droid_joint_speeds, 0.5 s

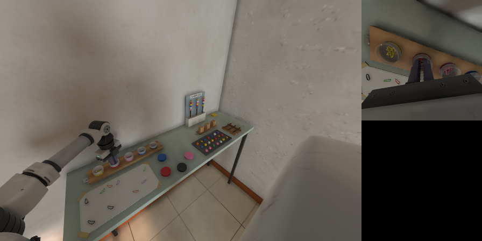R joints -38 93 88 87 87 92 99, 807 -52 27, 0 0 -100, 54 -84 0, 9. Torso joints 537. Base. Camera 241 -56 551, 67 -54 -51, -62 -78 0

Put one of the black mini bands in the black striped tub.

[0.00, 0.02, -0.02, -0.01, -0.02, 0.02, 0.00, 0.78, 0.000, 0.000, 0.000, 0.000]
